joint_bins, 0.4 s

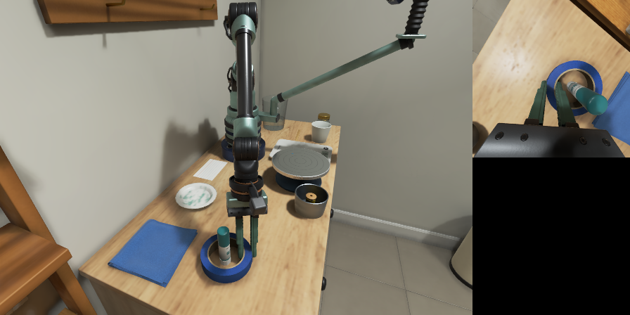R joints -22 43 98 26 172, 460 190 824, 22 9 -97, 50 -87 3, 17. Camera 795 317 1268, -79 -35 -50, -39 92 -2

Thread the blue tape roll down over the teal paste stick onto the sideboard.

128 130 128 126 128 85
